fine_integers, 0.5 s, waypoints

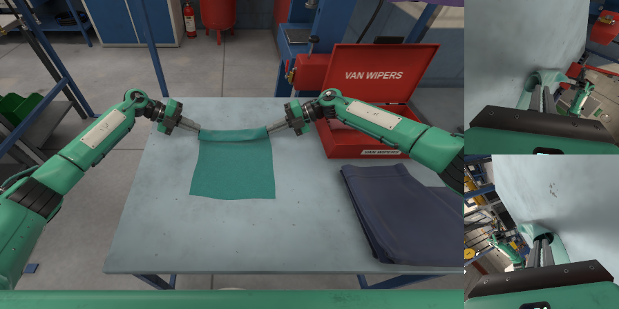R 688 -138 47, -1 85 -52, -25 -51 -82, 6. L 694 127 47, 1 -85 -52, 26 -50 82, 6. Base. Head 0 50. Camera 133 0 575, 64 0 -77, 0 -100 0
68791,-13770,4689,-21086,2667,1598,576,69354,12659,4703,21050,2837,-1466,581,0,0,0,-14,8742

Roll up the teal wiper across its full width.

68813,-15495,5708,-21100,2651,1608,788,69286,14441,5794,21049,2836,-1474,791,1,-8,-2,-14,8731
